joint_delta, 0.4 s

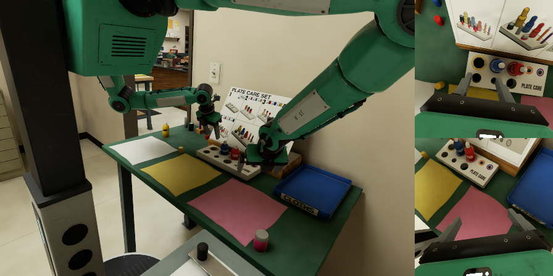R joints 49 83 -107 122 -161 16 -144, 356 -355 145, 40 38 -83, 71 -71 1, 110. L joints 22 9 -56 97 7 -91 57, 504 -18 128, 34 0 -94, 1 -100 0, 56. Torso joints 908. Base. Camera -232 -664 507, 68 63 -38, 69 -72 6

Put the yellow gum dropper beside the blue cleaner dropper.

R501501499500502499498500 L472618544601552505472504 B500500500
